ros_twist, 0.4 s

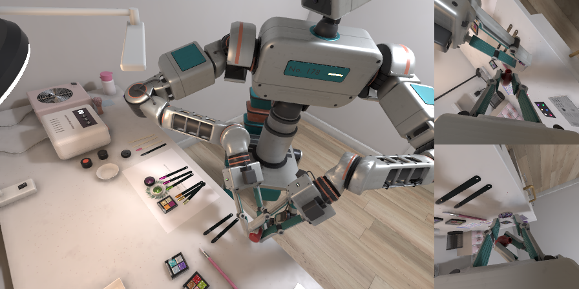R 606 -174 59, 71 34 -62, -43 90 0, 39. L 636 -174 104, 24 -67 -70, 33 74 -59, 28. Camera 923 -325 633, -75 3 -66, -7 99 11

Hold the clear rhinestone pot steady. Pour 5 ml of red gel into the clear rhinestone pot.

right_twist: {linear: {x: 0.000, y: 0.000, z: 0.000}, angular: {x: 0.00, y: 0.00, z: 0.00}}
right_gripper: {position: 0.033}
left_twist: {linear: {x: -0.004, y: 0.002, z: -0.003}, angular: {x: -0.07, y: -0.18, z: -0.05}}
left_gripper: {position: 0.022}
